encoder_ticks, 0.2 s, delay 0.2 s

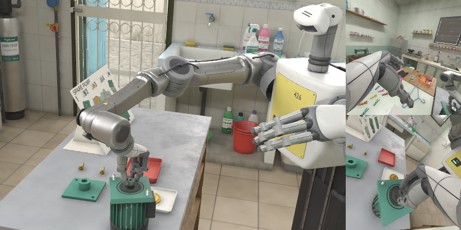R joints 97 9 -103 33 -63 114 -4, 630 11 174, 0 0 -100, -74 -67 0, 23, tips 15 31 133, 26 71 135, 7 71 134, -10 44 71. L joints 13 63 56 122 -96 90 -124, 434 416 489, 53 -58 -62, -84 -43 -32, 104, tips 9 10 133, 25 -112 135, 7 -113 135, -11 -113 131. Torso joints 734. Base. Camera 855 1054 818, -29 -88 -38, -96 29 6
3156,2152,873,2427,1330,3349,2007,23,15,31,133,26,71,135,7,71,134,-10,44,71,2195,2770,2687,3441,952,3073,633,104,9,10,133,25,-112,135,7,-113,135,-11,-113,131,734,0,0,2048

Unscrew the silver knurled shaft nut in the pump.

3079,2220,978,2418,1481,3281,2480,30,15,27,134,26,73,135,7,74,135,-11,44,71,2195,2770,2688,3441,953,3073,633,104,9,10,133,25,-112,135,7,-113,135,-11,-113,131,734,0,0,2048
